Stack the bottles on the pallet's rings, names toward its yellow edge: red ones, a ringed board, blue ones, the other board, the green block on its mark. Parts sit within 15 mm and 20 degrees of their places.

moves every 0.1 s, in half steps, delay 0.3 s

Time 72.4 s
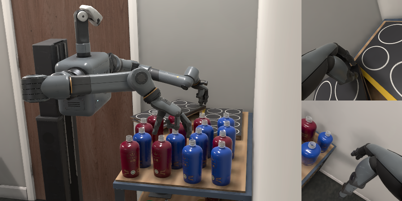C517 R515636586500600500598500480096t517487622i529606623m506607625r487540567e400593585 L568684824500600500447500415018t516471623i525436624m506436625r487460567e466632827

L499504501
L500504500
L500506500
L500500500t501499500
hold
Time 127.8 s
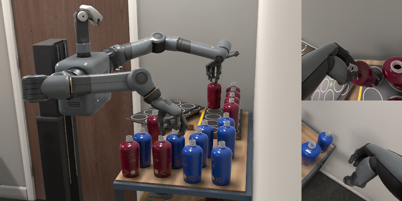C517 R515637586500600500598500480040t517518624i526575625m506575624r487540567e400593585 L584649815499600498549499413016t517469623i525436624m506438624r486458556e506594791

L499508499
L499506499500500500500
hold
hold
L500508500t501487496i499507498m500506498
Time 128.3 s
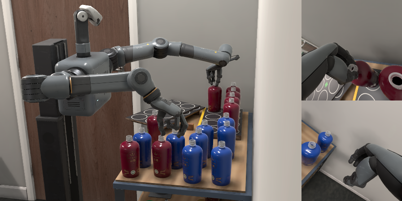C517 R515636586500600500598500480040t517518624i526575625m506575624r487540567e400593585 L585654818500600499552499414016t518469623i525436624m506438624r486457556e507597791

L500506500t499500500i500500501m500501500
L499504499t500501500i500499500m500499500
L499500499t500501500i500498500m500498500
L500486500t500501500m500497500
L500464497t500502500i500497500m500497500
L494430492500508500500t500509500i501492500m500491500r500502504
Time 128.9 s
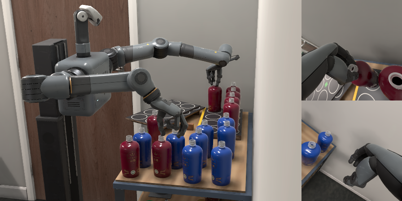C517 R515637586500600500598500480040t517518624i526575625m506575624r487540567e400593585 L585654818500600499552499414019t518472624i525434625m506437624r486457556e507597791

L487406485500520500500t499509500i501492500m500490500r500503506e474438533
L477412475500534500500r500502507e453432552
L468434464499548501500r500501506e440442565
L464452457499560501500r500500504e432458568
L460466450499570501500e426470568
